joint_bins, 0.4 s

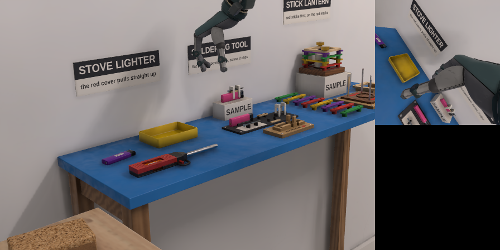R joints -35 24 91 28 0, 564 367 171, 0 0 -100, 82 57 0, 59, tips 60 -13 115, 22 62 127, 5 59 119. Torso joints 569. Base. Camera -535 919 391, 88 -39 -29, -41 -91 -4

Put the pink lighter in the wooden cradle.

128 128 128 128 128 89 147 132 114 128 125 127 128 110 108 128 128 128 128
